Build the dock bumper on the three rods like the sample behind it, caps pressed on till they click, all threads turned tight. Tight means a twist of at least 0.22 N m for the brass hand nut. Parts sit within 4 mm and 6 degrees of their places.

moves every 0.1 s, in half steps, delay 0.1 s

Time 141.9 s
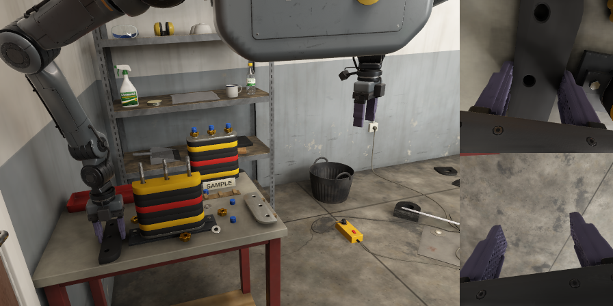C521 R606573496500600500570500571076e665470469 L408641454500600500597500524053e399501428

L500482500
L500462500
L503440502
L508418503500504500500
L512400501500510500500
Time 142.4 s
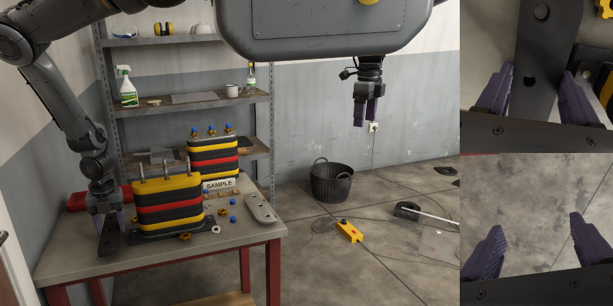C521 R606573496500600500570500571076e665470469 L409630454500600500597500524053e395492422

L515388504500522500500
L515382504500534500500
L516378505498548499500
L518378503498560499500
L522384504500566500500
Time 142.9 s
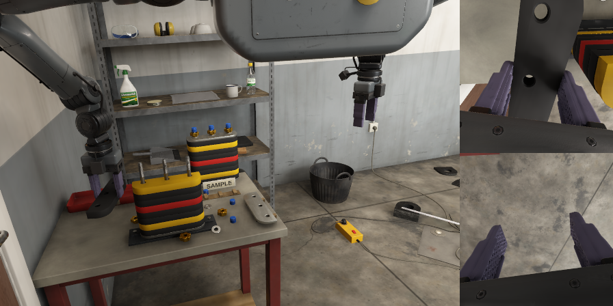C521 R606573496500600500570500571076e665470469 L413598455500600500600500492053e391477403

L529392508500570500500
L544412512498570499500
L563434516498570499500
L587462522500570500500
L602486526500568500500
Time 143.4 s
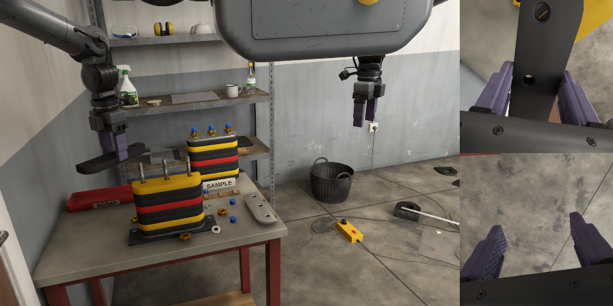C521 R606573496500600500570500571076e665470469 L426574458500600501573501432053e391475403

L603504527498562499500e503522604
L594516522498556499500
L569520518500544500500
L549522508500530500500
L526518505500514500500
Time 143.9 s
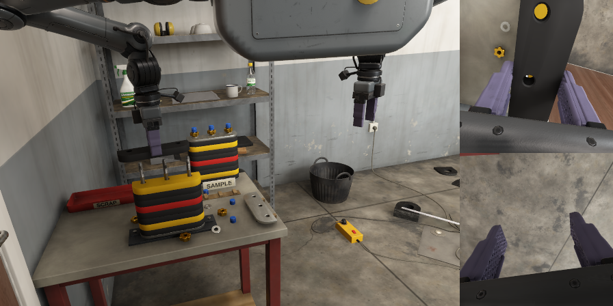C521 R606573496500600500570500571076e665470469 L450577463500600500529500404053e394481427

L510510503500504500500
L502504501
hold
hold
hold
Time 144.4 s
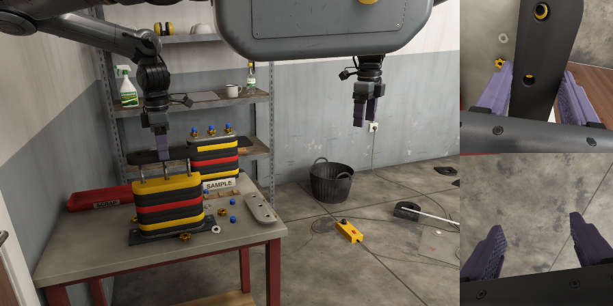C521 R606573496500600500570500571076e665470469 L452579464500600500525500403053e395482429

hold
L500502500500502500500
L499506502
L497508500
L500510500
L500510500
L500510500
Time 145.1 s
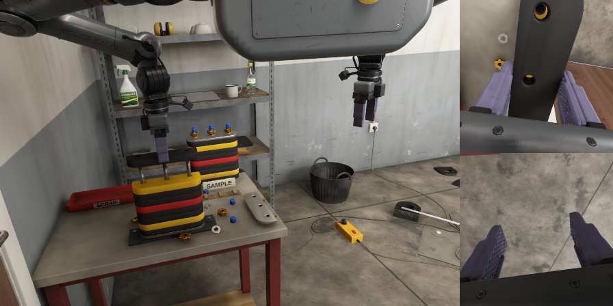C521 R606573496500600500570500571076e665470469 L452582464500600500525500403053e395483429

L498510499
L498508499
L498504499
hold
hold
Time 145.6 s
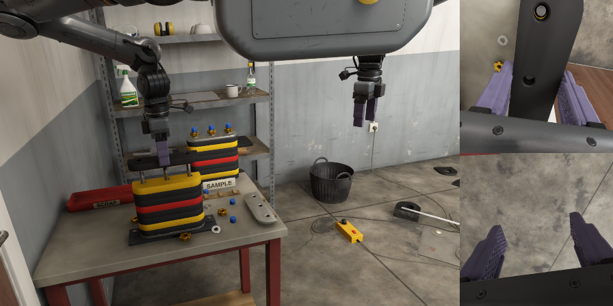C521 R606573496500600500570500571076e665470469 L452584464500600500525500403053e395483430

L498506499
L498516499
L498528499
L498538499
L498540499
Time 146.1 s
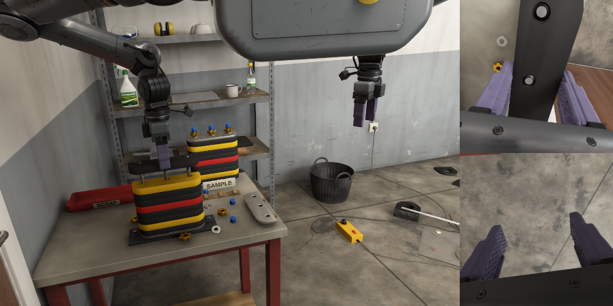C521 R606573496500600500570500571076e665470469 L452588464500600500525500403053e396485431

L498538499
L498528499
L498520499
L498510499
L498506499500500500523
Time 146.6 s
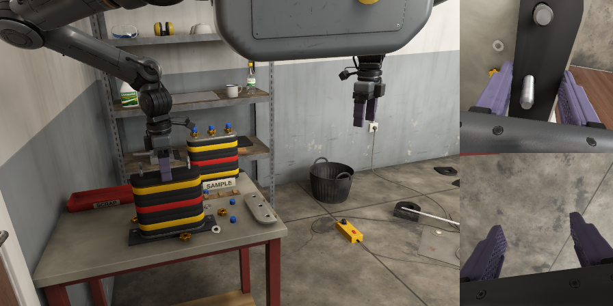C521 R606573496500600500570500571076e665470469 L452596464500600500525500403053e397488432

hold
hold
hold
L500498500
hold
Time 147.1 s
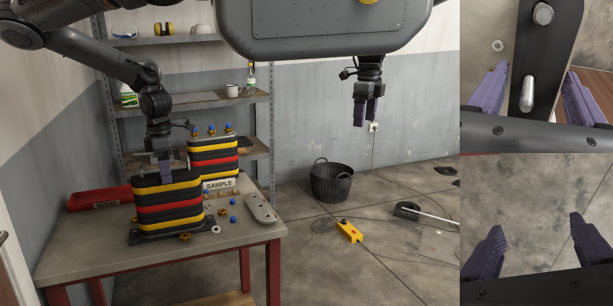C521 R606573496500600500570500571076e665470469 L452597464500600500525500403076e397489432

hold
L500500500
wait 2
L500482500
L500462500
L500444500
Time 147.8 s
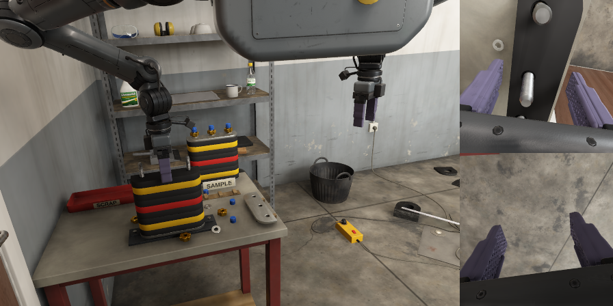C521 R606573496500600500570500571076e665470469 L452593464500600500525500403076e396487431

L500436500
L500442500
L500456500
L500476500
L500492500
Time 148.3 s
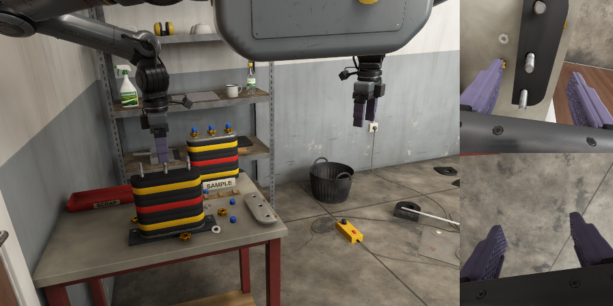C521 R606573496500600500570500571076e665470469 L452579464500600501525501403076e394482428

hold
hold
R500496500 L500496500e502488507
R500482500e500482500 L500482500e502476507
R500466500e501470498 L499466502e502468501
R500454500e502462497 L500456500e500464497
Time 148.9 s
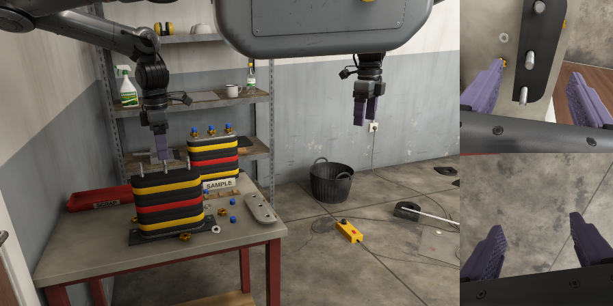C521 R606570496500600500570500571076e665466468 L452576464500600500525500403076e394477428

R500458500e501462498 L500458500e501464498
R500462500e499462502 L500462500e502464501
R500468500e499466502 L500468500e503468502
R500478500e498472503 L500480500e504470505
Re498484503 Le502482504
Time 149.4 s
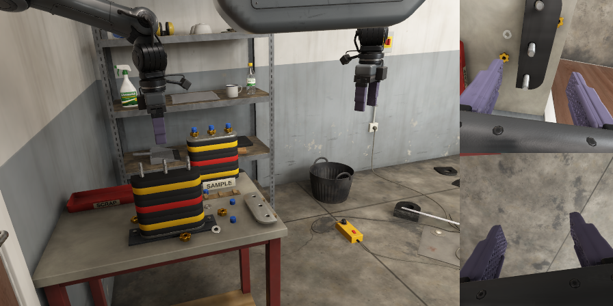C521 R606559496500600500570500571076e665457469 L452566464500600500525500403076e394468428

hold
hold
L502498501
hold
B501497500
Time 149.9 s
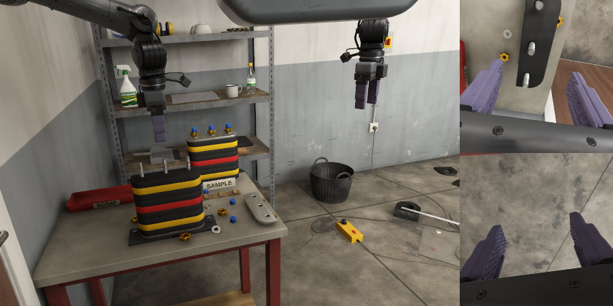C521 R606559496500600500570500571076e665456469 L452565464500600500525500403076e394467429

B506489500
R502500501 B512477500
B519465500
B523456500
B526450499
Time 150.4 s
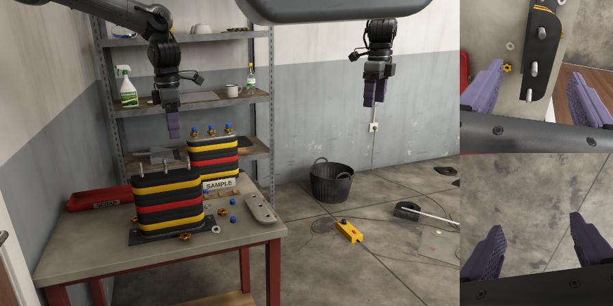C521 R619559505500600500570500571076e679456478 L465565473500600500525500403076e408467437

B527448499
B527449500
B524454500
B520462500
B514473500
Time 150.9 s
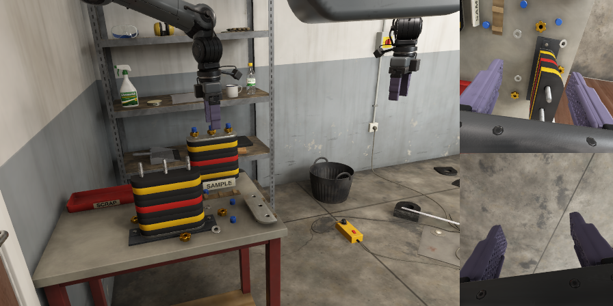C521 R645559521500600500570500571076e704456493 L491565489500600500525500403076e433467453

B508485500
hold
hold
hold
hold
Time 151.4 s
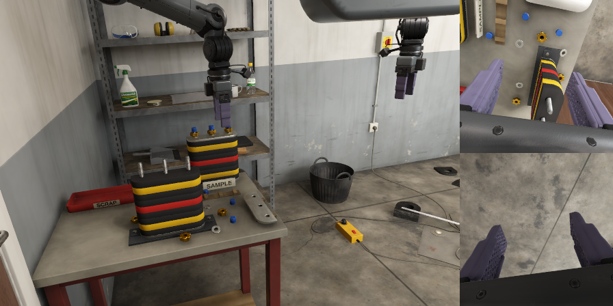C521 R648559523500600500570500571076e708456495 L494565491500600500525500403076e437467456

hold
hold
L504512501500490500500
L512528501500478500500
L522550502500462500500
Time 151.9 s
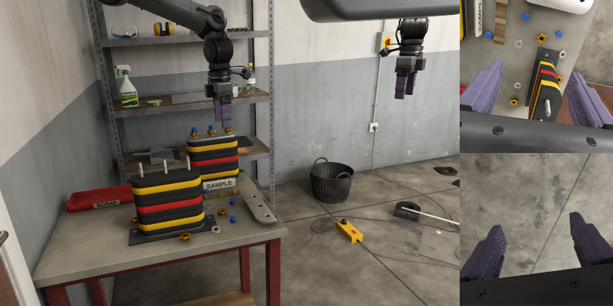C521 R648559523500600500570500571076e708456495 L496568491500600500533500405076e438469458

L528568504500446500500
L535584504500432500500
L539596505500424500500
L542600505500420500500
L542602505500418500500e542566540
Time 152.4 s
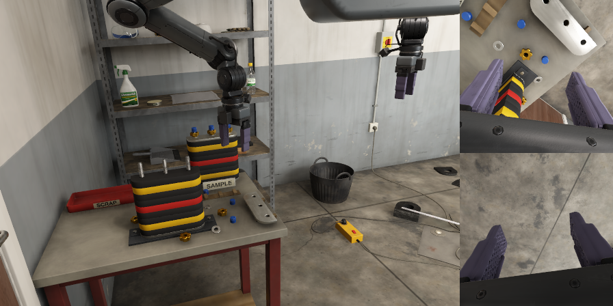C521 R648559523500600500570500571076e708456495 L505592492500600500583500445076e446483470

L542602505502418501500
L539598505502420501500
L538588504501428498500
L529572505501440498500
L520552503500456500500
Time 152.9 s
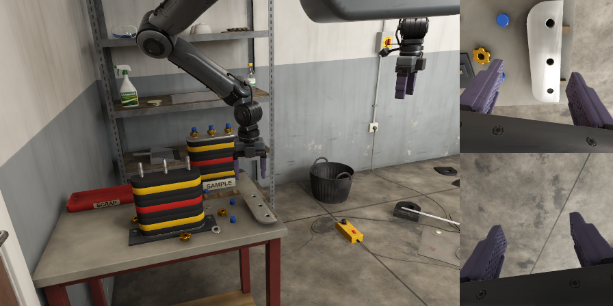C521 R648559523500600500570500571076e708456495 L516618494500600500599500512076e458502475

L514534501500472500500
L507516501
hold
L499500502500500500500
hold
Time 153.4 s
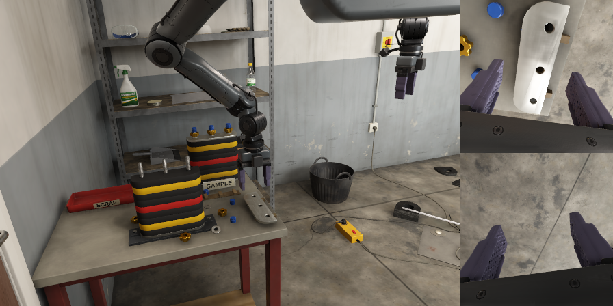C521 R648559523500600500570500571076e708456495 L518623494500600499597500525076e461506475

L500502500
L502512494
L504528485
L507546478
L510558475
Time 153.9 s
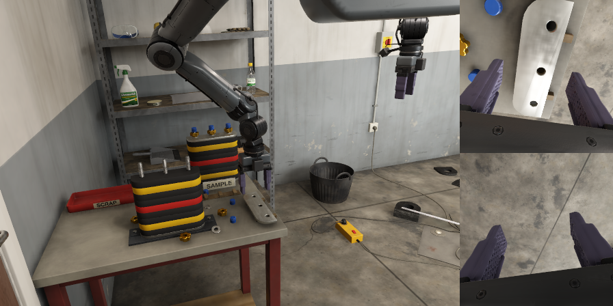C521 R648559523500600500570500571076e708456495 L518629491500600499597500525076e463509474

L508554481503500500500
L503544490
L500532497
L502518501500500500460
L500508500500500500460
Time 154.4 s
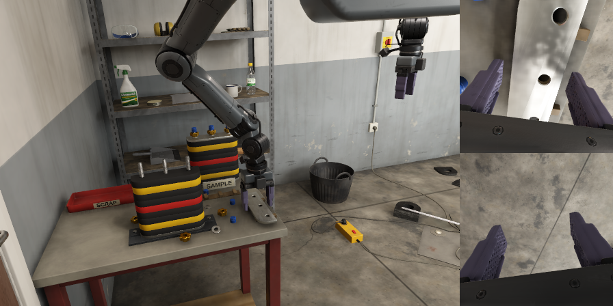C521 R649559523500600500570500571076e708456495 L520640488500600500597500525076e468515473

L498502499500500500460
hold
L500500500500500500460
L500500500500500500490
L500498500500500500490
L500492500500498500490
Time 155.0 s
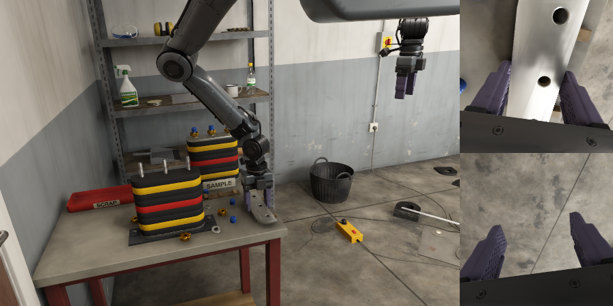C521 R648559523500600500570500571076e708456495 L519640488500600500597500525058e468515473

L498480499e491486505
L491458498500492500500
L480438497500482500500
L465412490500472500500
L454396484500462500500
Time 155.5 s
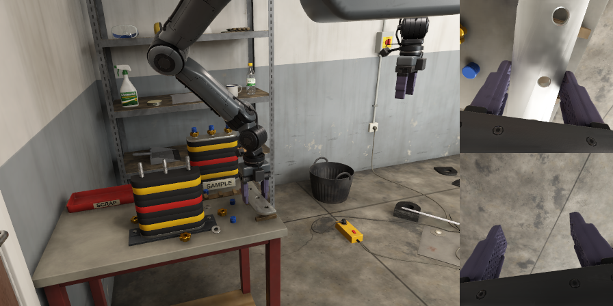C521 R649559523500600500570500571076e708456495 L515627486500600500592500538058e459507470

L446390481500454500500
L440386479500448500500
L439384478498446499500
L439384478498446499500
L439386478500446500500
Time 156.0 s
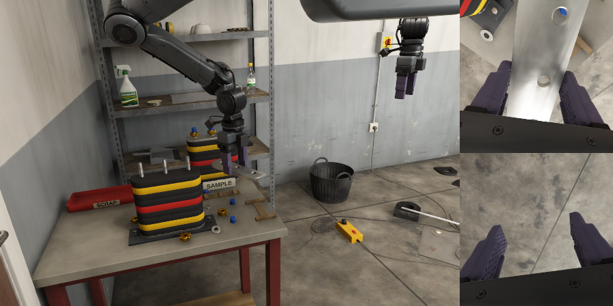C521 R648559523500600500570500571076e708456495 L499595481500600500563500578058e440486453

L434392477500446500500
L427410474500446500500
L418434469499446502500
L406464465499446502500
L396490465500446500500
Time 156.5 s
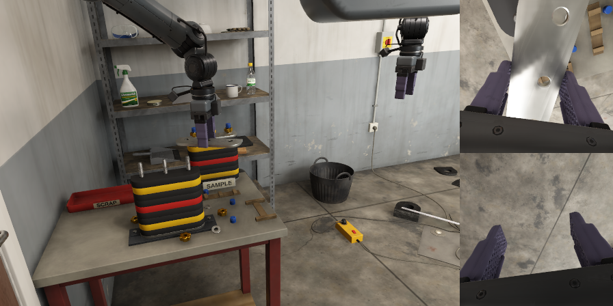C521 R649559523500600500570500571076e708456495 L477574473500600500515500599058e434462430

L393510462500450500500e506446431
L400520463500456500500e507468452
L421522471500466500500e505482474
L443518479500476500500e503492490
L470512489502486501500e501500496
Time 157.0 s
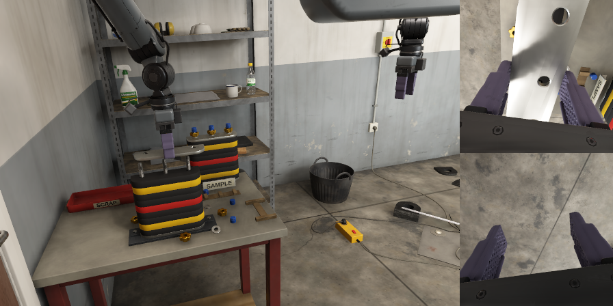C521 R649559523500600500570500571076e708456495 L454580464501600500477500597058e435454419

L487506497
L496502502
hold
hold
hold
hold
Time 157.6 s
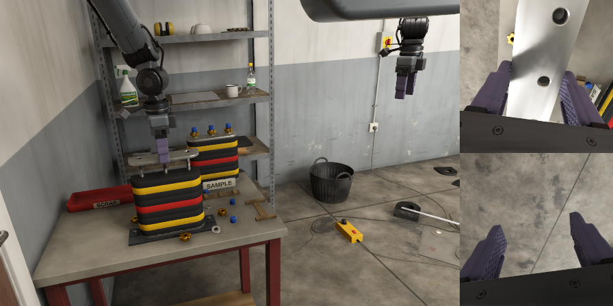C521 R649559523500600500570500571076e708456495 L452581464500600501475499597058e435454419

L498500499
L497504500500498500500
L499506502
L500506500
L498506499
L498506499
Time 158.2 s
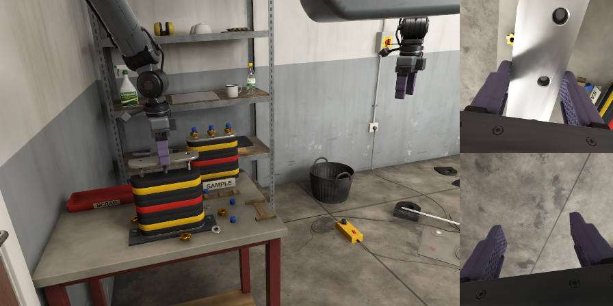C521 R649559523500600500570500571076e708456495 L452584464500600500474499597058e434455420

L500508500
L500506500
hold
hold
L499504502
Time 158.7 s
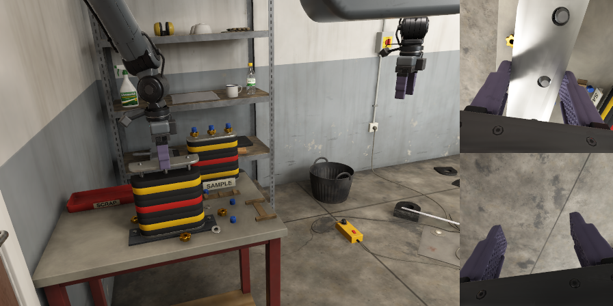C521 R649559523500600500570500571076e708456495 L452586464500600501475499597058e434456421

L499512502
L500520500
L500526500
L500522500
L500514500
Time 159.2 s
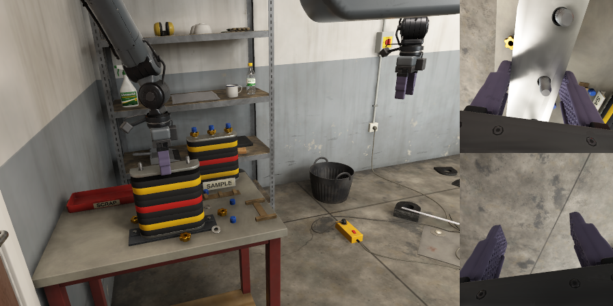C521 R649559523500600500570500571076e708456495 L452592464500600500474499597058e434460425

L500506500
L500504500500500500518
hold
hold
hold
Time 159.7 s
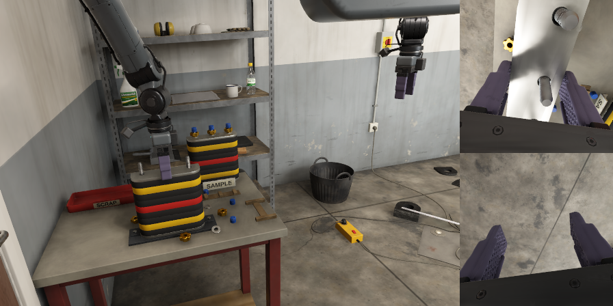C521 R648559523500600500570500571076e708456495 L452594464500600501474499597067e434461426

hold
hold
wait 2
L500484500
L500466503500502500500
L507450513500508500500
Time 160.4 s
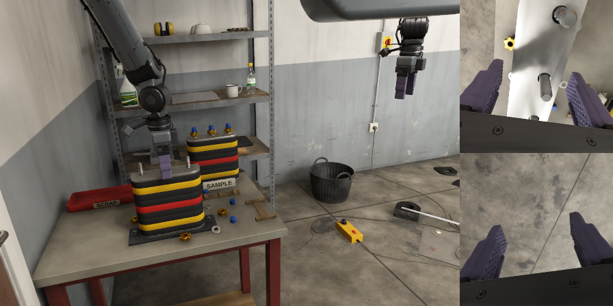C521 R648559523500600500570500571076e708456495 L452590464500600501475499597076e434459424

L519444528498514499465
L534446551498526499500
L547456570500538500500
L559476584500546500500
L561502591499552502500
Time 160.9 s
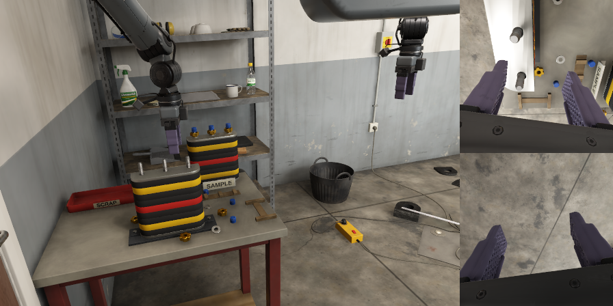C521 R648559523500600500570500571076e708456495 L462578479500600500504500600051e434461429

L554532580500556500500
L542560560500556500500
L528592539500556500500
L519614528500554500500e524564564
L514624518500546500500e529566560
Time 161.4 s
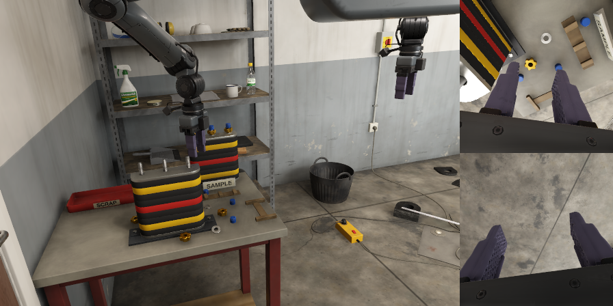C521 R648559523500600500570500571076e708456496 L473598495500600499554501584041e438480450

L511624516502536501500e537572554
L509614512502526501500e538568542
L507594511500514500500e537558534
L504568508500506500500e530542523
L504544505e520526513
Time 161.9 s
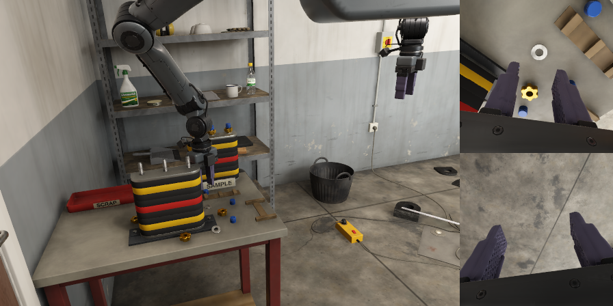C521 R649559523500600500570500571076e708456495 L476626498500600499571501570041e448497462

L500520503
L500506500
hold
hold
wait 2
L500512500
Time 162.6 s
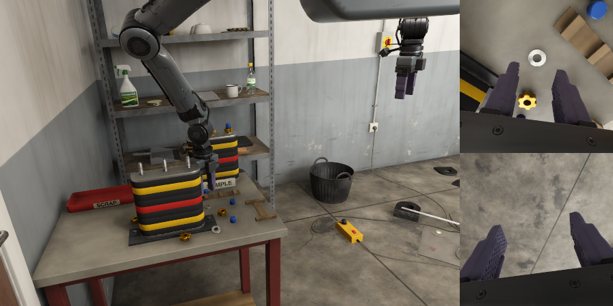C521 R648559523500600500570500571076e708456495 L476629499500600499571501570041e449498463

L500530500
L503546500
L502552501
L501546498
L500534500503500500500
